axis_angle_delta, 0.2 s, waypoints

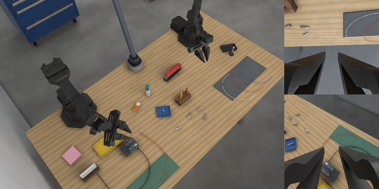R 482 -379 291, 42 48 -77, 69 -72 -7, 22. L 362 240 198, 70 -9 -70, 13 99 0, 18. Camera 871 -546 1265, -44 30 -85, 62 78 -5

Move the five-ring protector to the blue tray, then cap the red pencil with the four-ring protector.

right position: 1.7 3.7 -2.0; rotation: -0.20 0.21 0.96 5.2
left position: -0.2 1.7 -0.2; gripper: 1.8
